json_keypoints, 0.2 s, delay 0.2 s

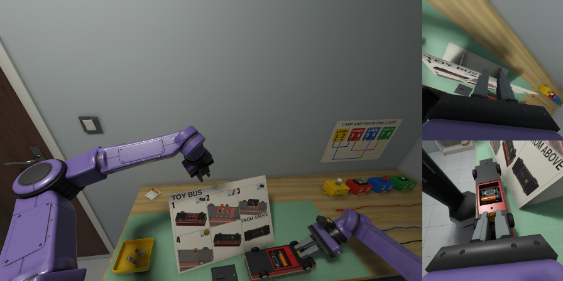R 552 -129 86, -41 63 -66, 83 55 0, 16. L 533 267 319, 39 2 -92, 79 -51 33, 22. Base. Camera 130 40 720, 79 38 -47, 43 -90 0
{"right": {"points": [601.5, -204.7, 165.6, 536.9, -139.5, 86.3, 567.1, -119.5, 86.4]}, "left": {"points": [486.1, 265.2, 429.0, 550.1, 256.4, 325.7, 516.8, 277.8, 311.8]}, "base": [0.0, 0.0, 0.000]}

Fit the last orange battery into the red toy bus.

{"right": {"points": [601.4, -205.0, 160.3, 543.7, -135.9, 80.2, 560.5, -124.8, 80.3]}, "left": {"points": [497.0, 390.5, 394.4, 560.3, 393.7, 290.3, 523.6, 408.8, 276.9]}}
